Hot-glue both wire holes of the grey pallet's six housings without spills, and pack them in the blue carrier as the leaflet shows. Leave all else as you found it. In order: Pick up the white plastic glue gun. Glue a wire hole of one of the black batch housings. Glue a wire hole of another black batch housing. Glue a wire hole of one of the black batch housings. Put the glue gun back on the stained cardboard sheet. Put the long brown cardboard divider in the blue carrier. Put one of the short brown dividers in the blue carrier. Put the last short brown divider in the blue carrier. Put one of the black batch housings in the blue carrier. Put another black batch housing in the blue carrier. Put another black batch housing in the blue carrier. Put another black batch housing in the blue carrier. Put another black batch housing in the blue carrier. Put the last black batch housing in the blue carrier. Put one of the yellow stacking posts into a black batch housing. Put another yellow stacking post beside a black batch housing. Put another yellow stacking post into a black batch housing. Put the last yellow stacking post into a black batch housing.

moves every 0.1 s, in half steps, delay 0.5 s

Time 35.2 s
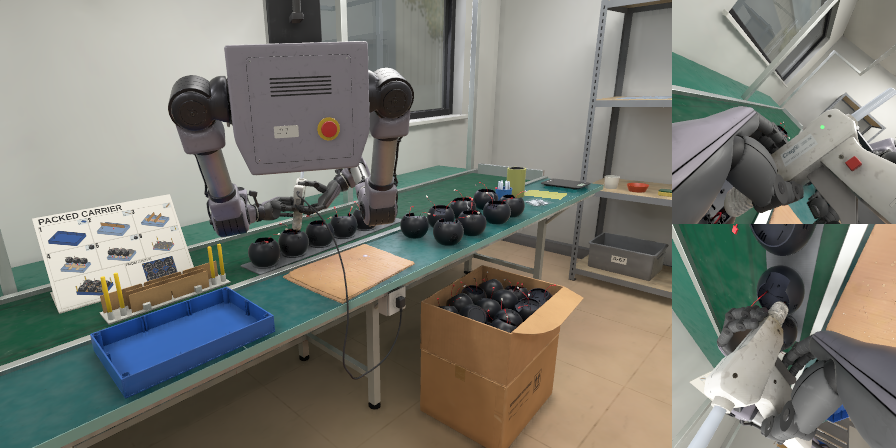C517 R466590627406481473481598495064t515506624i524585625m505585625r486579622l465580610e528586559 L463603642599512496495508400038t516483625i523429625m505429625r488434622l468435609e426584541

R500502500 L500500500
hold
L498500500
hold
Lr499505498
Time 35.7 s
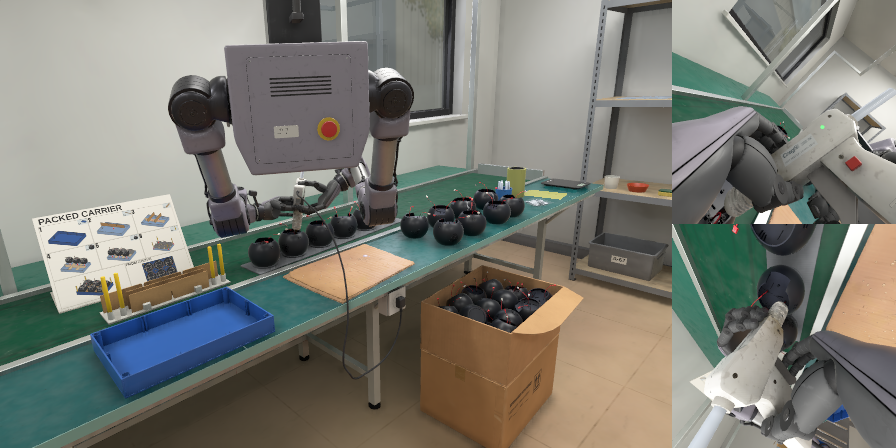C517 R466590626406481473481598495064t514506625i524585625m505585625r486579622l465580610e528586559 L463603642599512496495508400039t516483625i523429625m505429626r488434622l468435609e426584541

R500500500
Rt502514499i499493500m500498500
R500496500t502527497i499486500m500494500 Lr499504499
R502492500t504541491i498478498m500490499
R502492500t504543489i498477496m500489498
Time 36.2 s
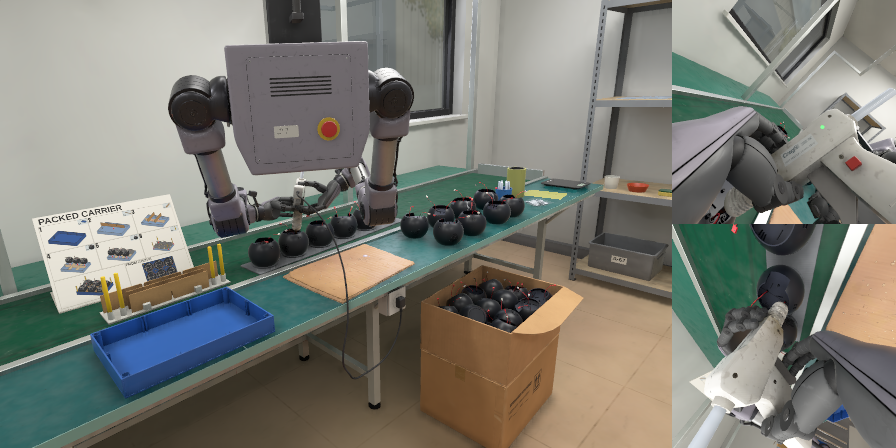C517 R466590626406481473481598495064t514506625i524585625m505585625r486579622l465580610e528586558 L463603642599511496495508400039t516483625i523429625m505429626r488434622l468435609e426584541

R502492502t505542487i498474494m500485497r500499500l500499500 Lr499505499
Rt505540487i498473494m500484497r500495500l501495500
R502496502r501493500l502493500 Lr499505498
Lr499506498
R500498500t505540486 Lr499505499
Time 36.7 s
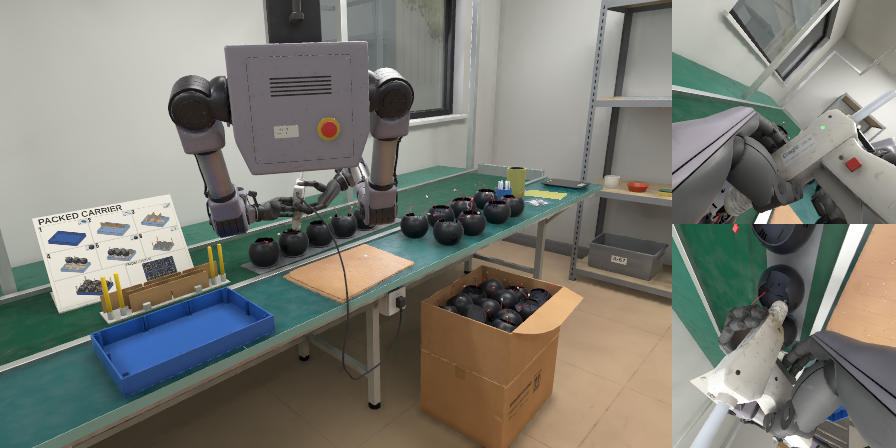C517 R466589626406481473481598495054t514513624i524581626m505582625r486579622l465580610e528586558 L462603642599512496495508400039t515483625i523429625m505429626r487433622l468435610e426584541

Lr499504499
Lr499505499
Rt503531492i498479496m500488498
R500504500t501511498i499493499m500496499
R498508500t500499500i500501500m500500499
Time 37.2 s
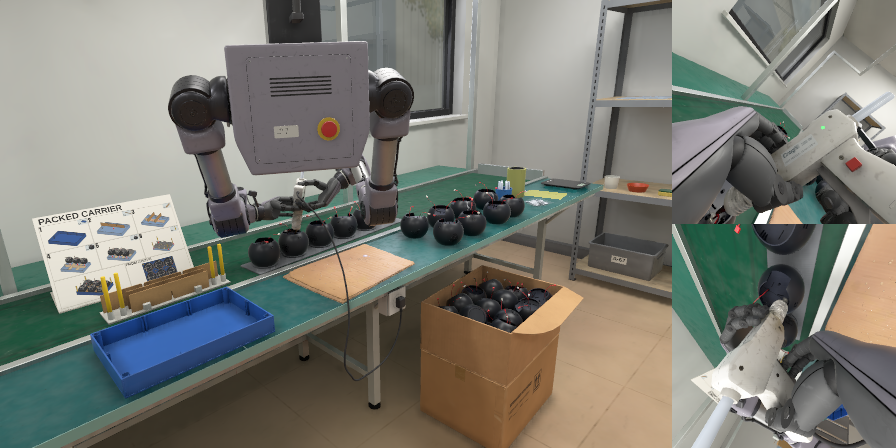C517 R466588626406481473482598494048t515517624i523580626m505580625r487573622l466573610e528586559 L463603642599512496495508400039t515483625i523429625m505429626r487434622l468435610e426584541

R498508500m500501500r500501500l500501500
Rt500502500r500502500l500502500
Rt500504500i500499500m500499500r500502500 Lr499505498
Rt500503500i500501500m500501500r500504500l499504500 Lr499505498
Rt500499500i500503500m500504500r499508500l498508500 Lr499505499
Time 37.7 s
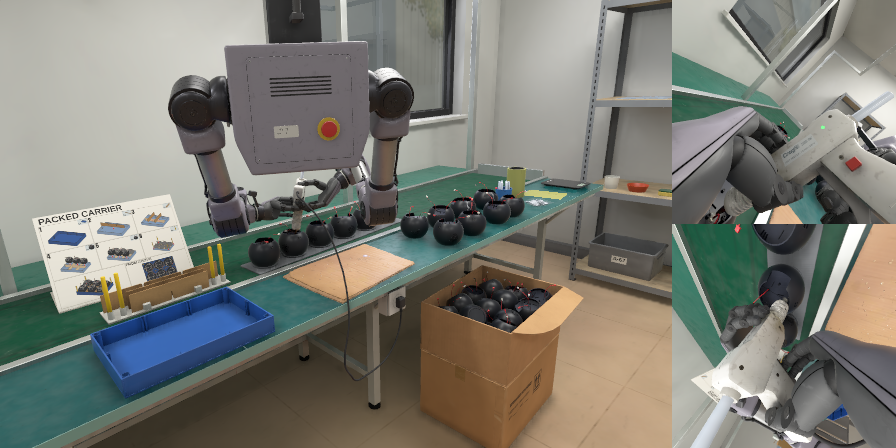C517 R466588626406481473481598494049t515516624i523580626m505580626r487572622l467573610e528586559 L462603642599512496495508400039t515483625i523429625m505429626r487433622l468435610e426584541

R502500502t500495500i501506500m500507500r499513500l497512500 L502498502r499504499
R504500506t499492499i501509500m500510499r499513500l498512499 L506496506
R503500516t500503500i500499500m500500499r500501500l500500499 L505494516r499505499
R494500530t500511500i499493500m500494500 L494494530
R483500541t500501500i500499500m500499500r500500499l501497500 L483496541
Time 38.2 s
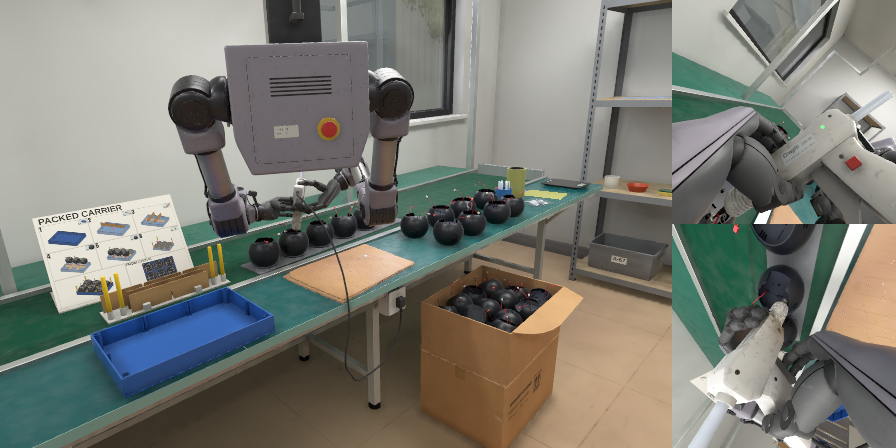C517 R466589626406481473481598495061t515509625i524585626m505585626r487574622l466575610e528586559 L462603642599512495495508400038t516483625i523429625m505429626r488434622l468435609e426584541

R477502545i500502500m500499500r500500499 L477498547r499506498
R480502539m500497500r500497500l501496500 L479500541
R483502521i500501500m500495500r500495500l501495500 L483502521r499506498
R488504505m500495500r500495500l501495500 L486504503r499505499
Rm500495500r500495500l501495500 Lr499505499
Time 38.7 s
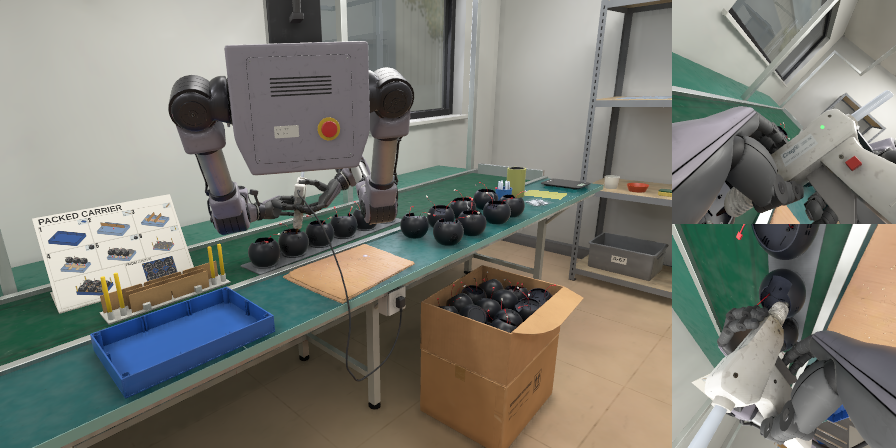C517 R466589630406481473481598495068t515507624i524589626m505590625r486585622l464584609e528584562 L463602645599511495495507400039t515483625i523429625m505429626r488434622l468435609e425582544

Rt500502500i500501500m500499500r500503500l500501500 Lr499505499
R500498502t500507500i500498500l499507500 Lr499505498
Rt500510500i500497500m500499499 L500498502r499506498
Ri500497500 Lr499505498
Ri500497500m500495500r500499500l500499500 Lr499505499
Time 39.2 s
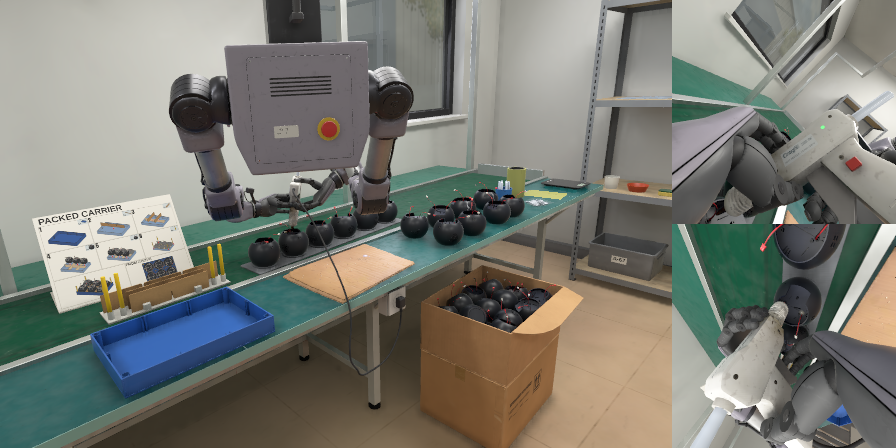C517 R461590637406481473481598495070t515505624i525592626m505586625r486581621l465579609e523580569 L458603652599511496495508400038t516483625i523429625m505429626r488434622l468435609e420576554

Rt501507500m500494500 Li499523492r499505499
Ri500498500 L498498502r499505499
Rt501508500r500499500 Lr499506498
Lr499506498
Lr499505498
